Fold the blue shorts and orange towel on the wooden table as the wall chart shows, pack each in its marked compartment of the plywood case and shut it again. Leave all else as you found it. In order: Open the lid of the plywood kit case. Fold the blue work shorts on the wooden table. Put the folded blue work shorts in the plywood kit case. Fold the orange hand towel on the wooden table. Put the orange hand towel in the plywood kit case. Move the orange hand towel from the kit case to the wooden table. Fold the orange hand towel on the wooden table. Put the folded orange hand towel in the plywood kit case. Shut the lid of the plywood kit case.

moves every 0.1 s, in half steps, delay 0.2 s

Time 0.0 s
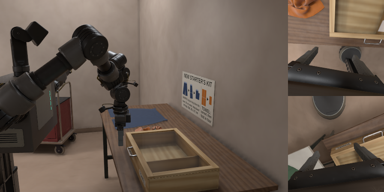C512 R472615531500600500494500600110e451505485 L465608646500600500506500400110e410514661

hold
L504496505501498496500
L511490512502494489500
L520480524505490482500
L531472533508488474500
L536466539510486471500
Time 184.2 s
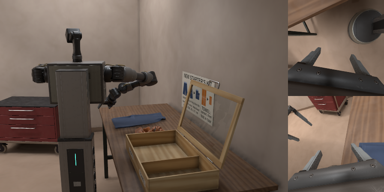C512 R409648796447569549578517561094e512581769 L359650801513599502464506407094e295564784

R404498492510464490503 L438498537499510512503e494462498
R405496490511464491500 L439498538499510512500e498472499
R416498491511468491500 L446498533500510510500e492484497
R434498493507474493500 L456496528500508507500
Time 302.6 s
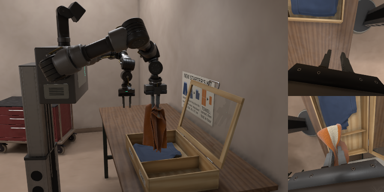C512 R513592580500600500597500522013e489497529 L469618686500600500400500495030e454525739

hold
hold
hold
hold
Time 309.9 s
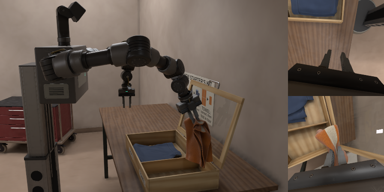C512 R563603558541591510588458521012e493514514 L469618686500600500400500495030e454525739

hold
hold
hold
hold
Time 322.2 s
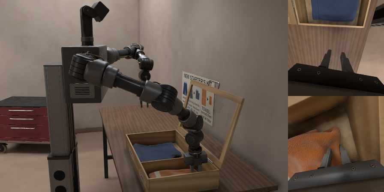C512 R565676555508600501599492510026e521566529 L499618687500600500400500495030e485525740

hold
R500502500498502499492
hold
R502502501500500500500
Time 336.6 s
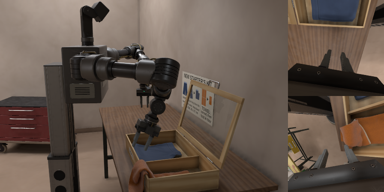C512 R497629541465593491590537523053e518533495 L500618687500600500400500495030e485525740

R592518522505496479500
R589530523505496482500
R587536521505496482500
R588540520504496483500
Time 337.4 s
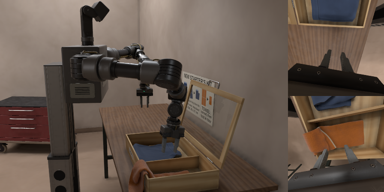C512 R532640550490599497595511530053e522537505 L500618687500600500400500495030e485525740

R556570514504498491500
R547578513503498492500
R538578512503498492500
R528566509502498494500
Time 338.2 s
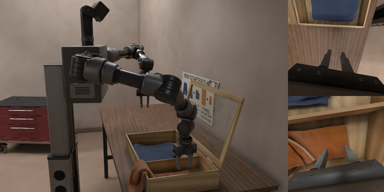C512 R549663555499600500594501533053e523554517 L500618687500600500400500495030e485525740

hold
R502526497
R503550495500504500500
R501558496
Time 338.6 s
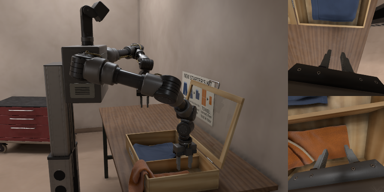C512 R549664555500600500594501533053e523554516 L500618687500600500400500495030e485525740

R501548498
R500538500
R499526502
R499518502
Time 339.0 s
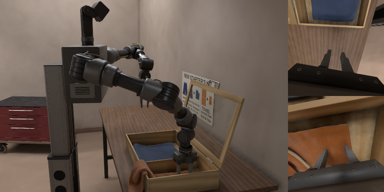C512 R550675554499600500595501531053e521563521 L500618687500600500400500495030e485525740

R500512500
hold
hold
hold
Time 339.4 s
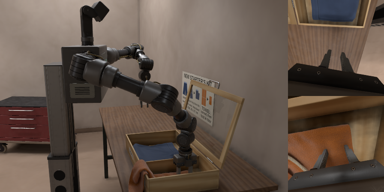C512 R549678554499600500595501531053e520564522 L500618687500600500400500495030e485525740

R501504498500500500490
R500506500500500500490
R500506500501500498490
R498506499501500498495
hold
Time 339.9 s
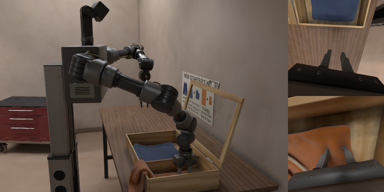C512 R549678554499600499595501531043e520565522 L499618687500600500400500495030e485525740

hold
hold
R498504499499500502492
hold
R500504500500500500500
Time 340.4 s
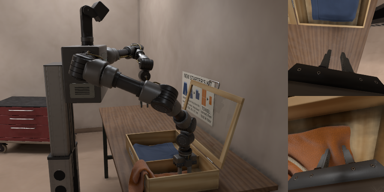C512 R549678554500600500595500531038e520565521 L499618687500600500400500495030e485525740

hold
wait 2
R500504500500500500493
hold
R500506500
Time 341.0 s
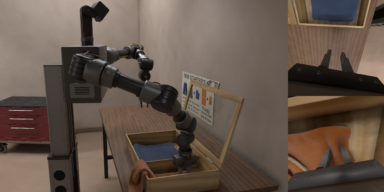C512 R549678554500600500595500532031e520565522 L499618687500600500400500495030e485525740

hold
R499504497500500500493
hold
hold
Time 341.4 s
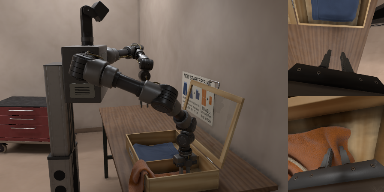C512 R549678554500600500595501532024e520565522 L499618687500600500400500495030e485525740

hold
R500504500500500500492
hold
hold
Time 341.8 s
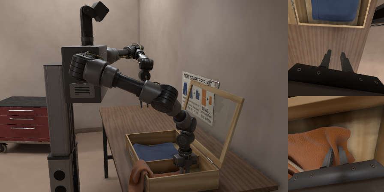C512 R549678554499600500595501532018e520565522 L499618687500600500400500495030e485525740

hold
R501504498500500500493
hold
hold
hold
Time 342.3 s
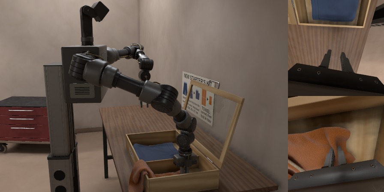C512 R549678554499600500595501532012e520565522 L499618687500600500400500495030e485525740

R498504499500500500494
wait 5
R501506498
hold
hold
R498498499
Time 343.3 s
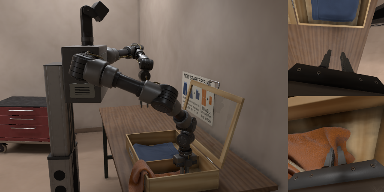C512 R549678554499600500595501532012e520565522 L499618687500600500400500495030e485525740

R497488498
R495476497500504500500
R492464497
R487450498499506502500
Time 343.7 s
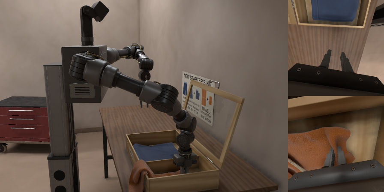C512 R549677554499600500595501532012e520564521 L500618687500600500400500495030e485525740

R480438498499506504500
R475430497500506507500
R472428495499504509500
R470430494498504511500e506446480
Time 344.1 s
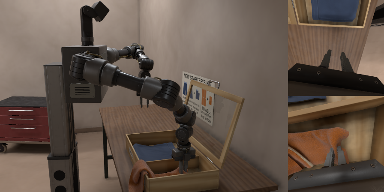C512 R547668553499600499596501528012e522557516 L500618687500600500400500495030e485525740

R468432493496506512500
R473440493496506509500
R479454495497504508500
R489474498499502504500
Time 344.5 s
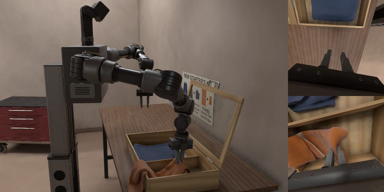C512 R541654552493600498596507525012e523547511 L500618686500600500400500495030e485525740

hold
hold
hold
hold
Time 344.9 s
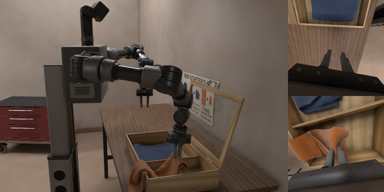C512 R538647552489599498597511523012e523543509 L500618687500600500400500495030e485525740

hold
hold
R494486498499500502500
R487472498
R479452495499500504500
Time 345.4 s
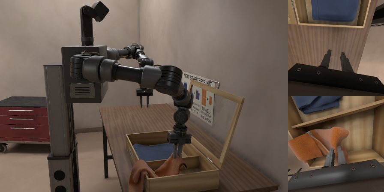C512 R538647552489599497597511523012e523543509 L500618687500600500400500495030e485525740

R472440495499500509500
R471432492499502509500
R468430493499502509500
R468432493497500508500
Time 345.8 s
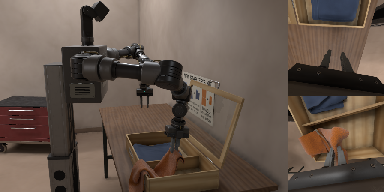C512 R534637551486599497596515523012e523537506 L500618687500600500400500495030e485525740

R468432493496500509500
R467432494498500511500e495444494
R466434493498500511500e493434493
R462436491498500511500e490438493
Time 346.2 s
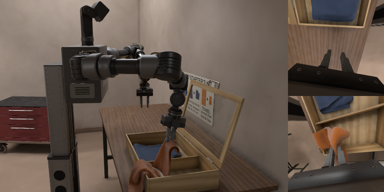C512 R528623549481598495595520522012e521528503 L500618686500600500400500495030e485525740

R461436490498500511500e487448486
R461436490498500511500e486450488
R461436490498500511500e483436493
R460436492498500511500e482438495
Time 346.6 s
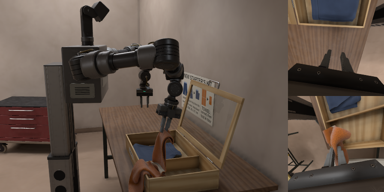C512 R519609547474596494594527522012e519514500 L500618687500600500400500495030e485525740

R460436492498500511500
R460434492498500511500
R458436490498500511500
R461438490499500509500e475450487
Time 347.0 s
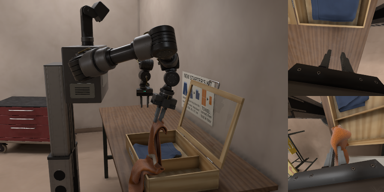C512 R512598546469595492592532522012e516505499 L500618687500600500400500495030e485525740

R461436490499500509500e470438494
R460436492498500511500e469440496
R457436492498500511500
R458436490498500511500
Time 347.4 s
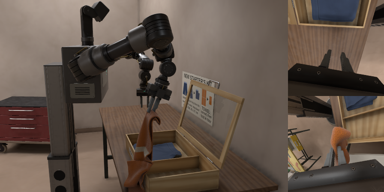C512 R505585544463593491590538521012e511495496 L500618686500600500400500495030e485525740

R461436490499500509500
R461438490499500509500
R461440490497500508500
R466448493497500508500
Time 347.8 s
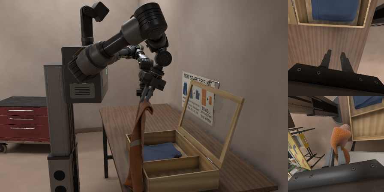C512 R496572542458590490588543521012e504486493 L500618687500600500400500495030e485525740

R473462496498500506500
R487480498499500504500
hold
hold
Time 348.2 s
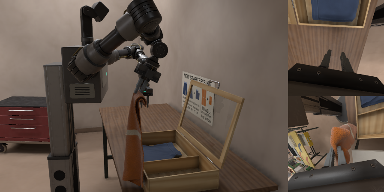C512 R490563541454588489586547520012e499481491 L499618687500600500400500495030e485525740

hold
hold
hold
hold
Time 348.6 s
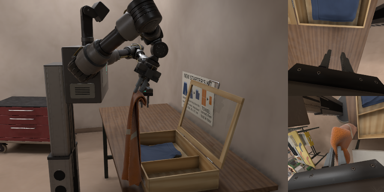C512 R490563540454588489586547520012e499481491 L500618686500600500400500495030e485525740

hold
hold
hold
hold
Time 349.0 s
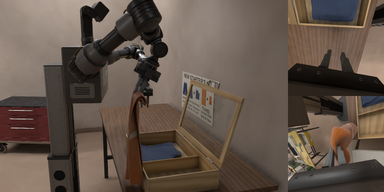C512 R490563540454588489586547520012e499481491 L500618687500600500400500495030e485525740

hold
hold
hold
hold
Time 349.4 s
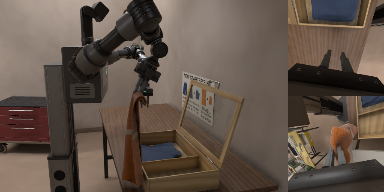C512 R490563540454588489586547520012e499481491 L500618687500600500400500495030e485525740

hold
hold
hold
hold
